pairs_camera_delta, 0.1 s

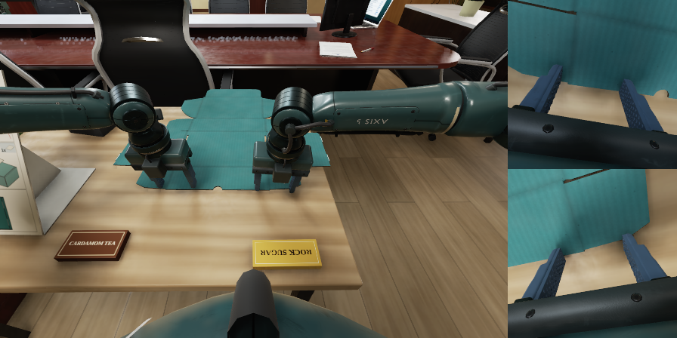R 49 39 508, -6 61 79, 100 7 2, 70. L -182 30 515, 6 61 79, 100 0 -7, 69. Base. Head 0 44. Camera 397, 0 -72 -69

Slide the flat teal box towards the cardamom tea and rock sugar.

R: position x=+18 y=+25 z=-22 rotation rx=-1.0 ry=-0.7 rz=-0.7 grip=+1 | L: position x=+19 y=+31 z=-25 rotation rx=-1.0 ry=-0.7 rz=-2.1 grip=-1 | base forward=+0 left=+0 turn_left=+0.0 | head pan=+0.1 tilt=+0.0
